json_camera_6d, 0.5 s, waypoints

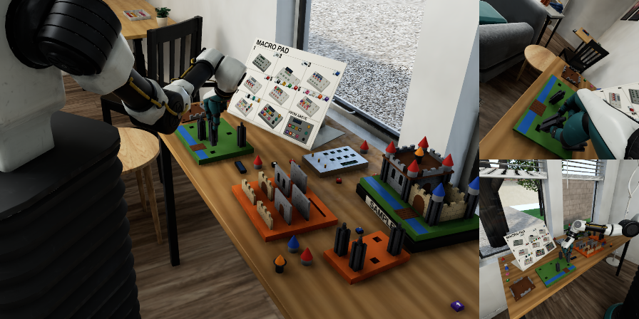R -82 -109 1413, -1 87 49, -43 -45 79, 7, tips 15 30 124, 16 60 126, 7 45 62, -10 43 56, -22 42 51. Base. Camera 728, 0 -87 -50
{"arm": {"position": [-0.082, -0.109, 1.413], "rotation": [-0.905, 0.201, -0.376, -0.426, -0.446, 0.787], "gripper": 0.007, "thumb": [0.015, 0.030, 0.124], "index": [0.016, 0.060, 0.126], "middle": [0.007, 0.045, 0.062], "ring": [-0.010, 0.043, 0.056], "little": [-0.022, 0.042, 0.051]}, "base": [0.000, 0.000, 0.000]}

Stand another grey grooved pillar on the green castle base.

{"arm": {"position": [-0.082, -0.100, 1.417], "rotation": [-0.906, 0.202, -0.371, -0.423, -0.450, 0.786], "gripper": 0.000, "thumb": [0.016, 0.037, 0.123], "index": [0.016, 0.052, 0.124], "middle": [0.007, 0.045, 0.063], "ring": [-0.011, 0.043, 0.055], "little": [-0.022, 0.042, 0.051]}, "base": [0.000, 0.000, 0.000]}
